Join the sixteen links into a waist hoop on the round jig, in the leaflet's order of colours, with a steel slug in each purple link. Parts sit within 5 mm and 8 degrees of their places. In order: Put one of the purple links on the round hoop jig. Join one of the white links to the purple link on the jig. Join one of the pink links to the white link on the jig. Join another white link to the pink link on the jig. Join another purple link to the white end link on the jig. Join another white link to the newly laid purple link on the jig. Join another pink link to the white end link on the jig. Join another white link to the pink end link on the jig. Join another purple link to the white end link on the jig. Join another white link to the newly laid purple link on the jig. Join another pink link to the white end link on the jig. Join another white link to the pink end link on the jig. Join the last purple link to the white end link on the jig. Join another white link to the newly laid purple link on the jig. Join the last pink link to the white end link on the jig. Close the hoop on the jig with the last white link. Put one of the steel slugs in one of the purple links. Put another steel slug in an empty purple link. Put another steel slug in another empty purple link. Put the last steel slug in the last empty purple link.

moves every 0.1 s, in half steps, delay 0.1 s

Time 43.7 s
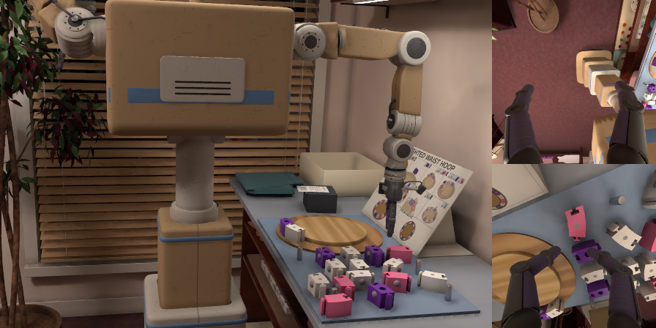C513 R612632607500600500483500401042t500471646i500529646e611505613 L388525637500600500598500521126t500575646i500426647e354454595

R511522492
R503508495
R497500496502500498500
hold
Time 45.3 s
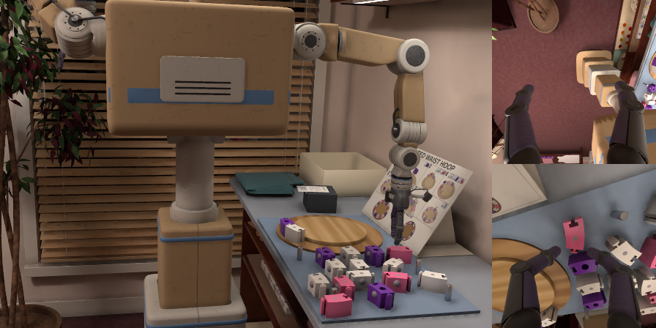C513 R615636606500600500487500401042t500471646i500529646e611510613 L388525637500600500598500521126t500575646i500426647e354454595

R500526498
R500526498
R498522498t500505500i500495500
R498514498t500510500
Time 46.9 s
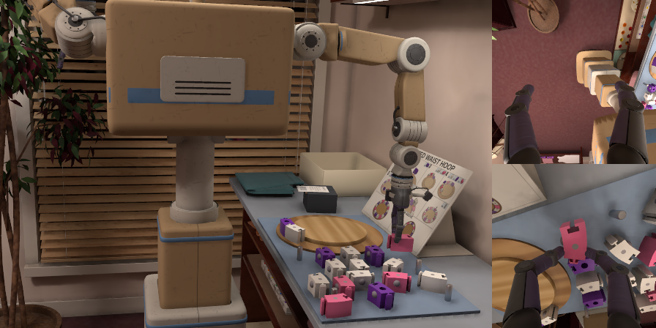C513 R614633606500600500487500401028t500478645i500523646e611507613 L388525637500600500598500521126t500575646i500426647e354454595

R417480527500522502500
R394492536500528502500
R385496540500530500500
R379498541500530500500
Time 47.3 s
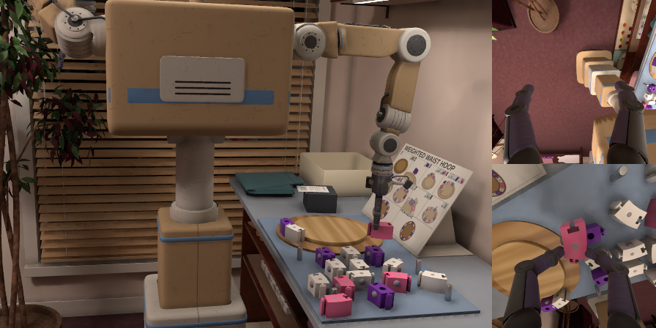C513 R598628612500600500472500404028t500478645i500523646e611503614 L388525637500600500598500521126t500575646i500426647e354454595

R379498541500530502500
R383498540500530502500
R386498538500528500500
R392500537500526500500e464588544
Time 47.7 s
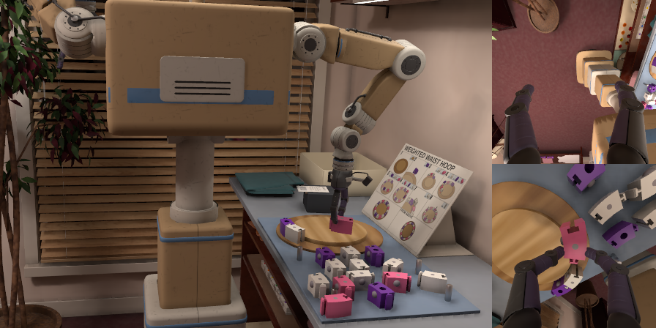C513 R575628620499600501453500412028t500478645i500523646e609514616 L388525637500600500598500521126t500575646i500426647e354454595

R415506529500522500500
R443512521500516498500
R469512507
R490506500
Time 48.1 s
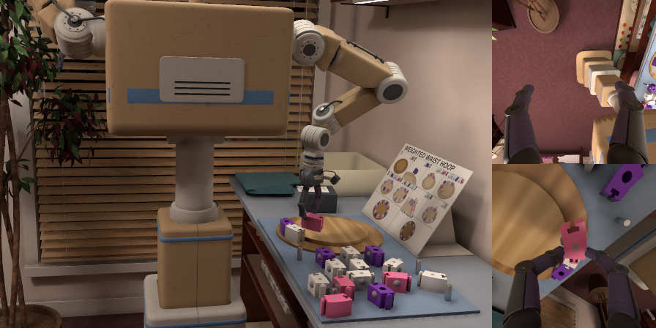C513 R554630629500600501437501422028t500478645i500523646e602530624 L388525637500600500598500521126t500575646i500426647e354454595

R499502496
hold
hold
hold
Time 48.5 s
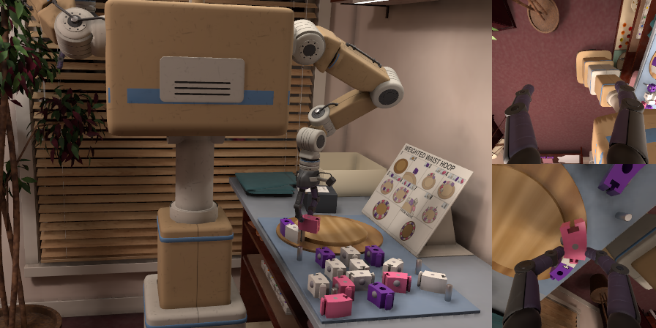C513 R552631629500600501437501423028t500478645i500523646e601532625 L388525637500600500598500521126t500575646i500426647e354454594

hold
hold
R502498498
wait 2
R499498496
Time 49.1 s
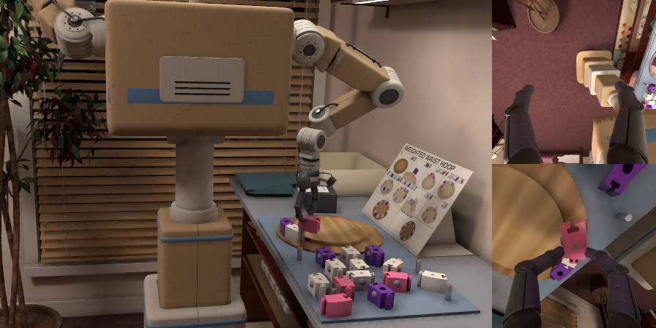C513 R553631629500600501437501423028t500478645i500523646e601532625 L388525637500600500598500521126t500575646i500426647e354454594

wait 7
R500500498
R500502498498500500500
R499504496496500501500
R499504496496500501500
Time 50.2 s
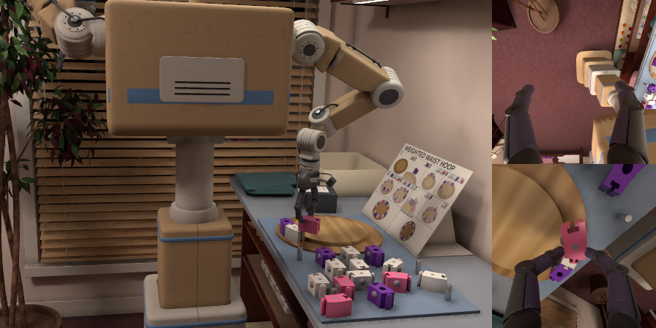C513 R553632628500600500437500423028t500478645i500523646e601532625 L388525637500600500598500521126t500575646i500426647e354454594

R500504498
R500506498
R500508498
R500508498
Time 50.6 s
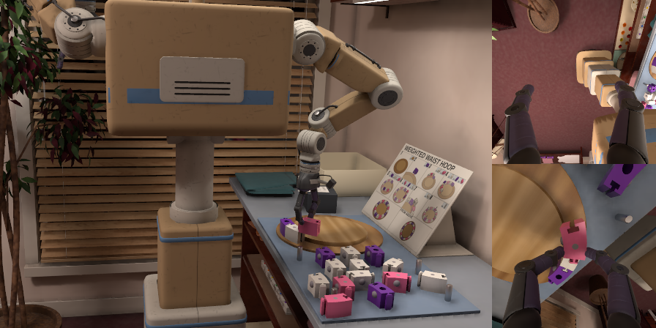C513 R553633628500600498436499423028t500478645i500523646e600533625 L388525637500600500598500521126t500575646i500426647e354454594

R500508498
R500508498
R498508498
R500508498
